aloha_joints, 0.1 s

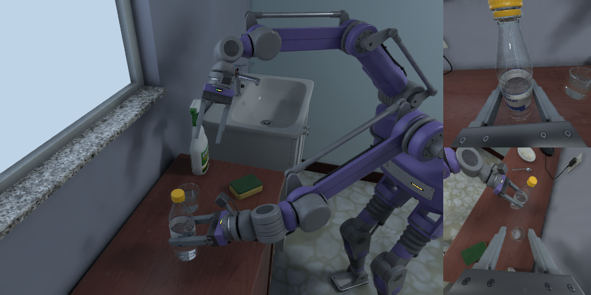R joints 1 41 78 28 60 99, 725 -97 262, 42 39 -82, 88 -39 26, 48. L joints -1 66 107 65 34 107, 859 46 91, 78 -52 -34, -55 -83 0, 54. Torso joints 299. Camera 939 615 728, -28 -78 -56, -94 35 -2
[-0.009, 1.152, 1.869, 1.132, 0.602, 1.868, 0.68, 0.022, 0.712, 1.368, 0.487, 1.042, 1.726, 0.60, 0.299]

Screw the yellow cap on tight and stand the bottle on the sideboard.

[-0.008, 1.171, 1.877, 1.132, 0.604, 1.867, 0.61, 0.022, 0.711, 1.369, 0.487, 1.042, 1.726, 0.60, 0.299]
